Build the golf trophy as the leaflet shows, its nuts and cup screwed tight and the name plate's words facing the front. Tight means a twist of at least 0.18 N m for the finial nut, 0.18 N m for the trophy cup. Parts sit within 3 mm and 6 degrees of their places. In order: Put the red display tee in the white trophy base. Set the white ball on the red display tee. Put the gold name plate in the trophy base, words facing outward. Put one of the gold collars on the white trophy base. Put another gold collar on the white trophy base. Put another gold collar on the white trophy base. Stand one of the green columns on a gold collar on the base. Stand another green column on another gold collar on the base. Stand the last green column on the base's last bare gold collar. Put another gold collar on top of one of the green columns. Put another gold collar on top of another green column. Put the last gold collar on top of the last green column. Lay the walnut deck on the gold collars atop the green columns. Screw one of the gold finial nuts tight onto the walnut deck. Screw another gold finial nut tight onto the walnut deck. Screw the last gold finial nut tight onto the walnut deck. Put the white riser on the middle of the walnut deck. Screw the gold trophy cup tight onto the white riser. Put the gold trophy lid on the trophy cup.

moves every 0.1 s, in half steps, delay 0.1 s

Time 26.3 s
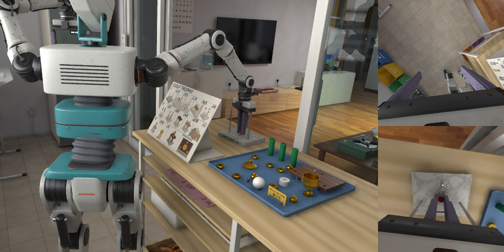C518 R574631628500600500550500413019e528515596 L351547657500600500600500503128e312494594

R502496499
hold
hold
R502496499499500498511
hold
hold
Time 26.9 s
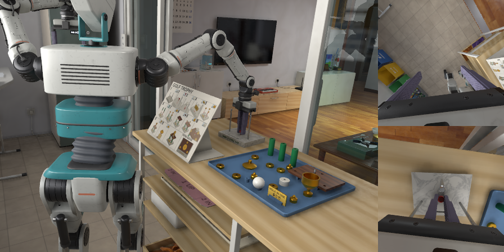C518 R574631628500600500550500413019e528515596 L351547657500600500600500503128e313494594

hold
R498498501
R498488501
R497478497
R492474475
